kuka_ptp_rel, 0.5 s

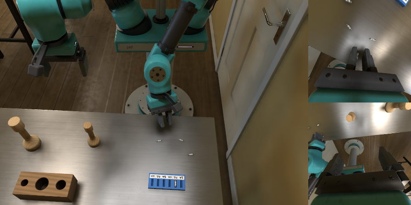R joints -10 31 75 -20 78 15, 674 -281 290, 0 0 -100, 0 -100 0, 94. L joints -24 50 106 -78 36 107, 687 -3 44, 43 13 -89, 31 -95 0, 18. Camera 1161 -40 773, -61 0 -79, 1 100 -1

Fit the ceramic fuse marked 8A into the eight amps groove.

L: PTP_REL {A1 1.20, A2 1.54, A3 0.50, A4 -3.81, A5 -0.85, A6 3.31}
L: GRIP(13.7)
